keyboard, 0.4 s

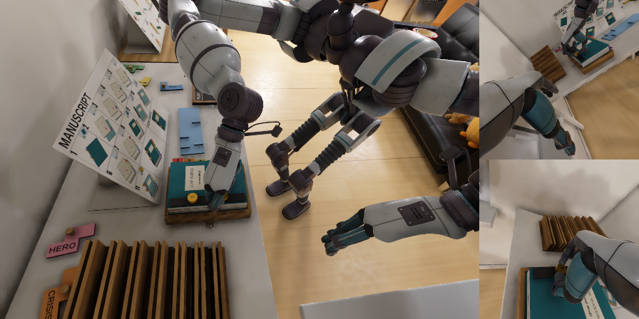R -4 532 304, -1 100 -3, -42 -4 -91, 8, tips 24 36 133, 27 76 134, 9 55 86. L 299 457 174, 0 100 0, 99 0 12, 119, tips 22 14 152, 30 -130 154, 6 -130 154. Base. Camera 614, 6 77 64, 100 -8 0

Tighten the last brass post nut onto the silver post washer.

R> d1 r1 w2 e34 x8 thumb 0 3 -2 index 0 -2 -2 middle 0 0 -6
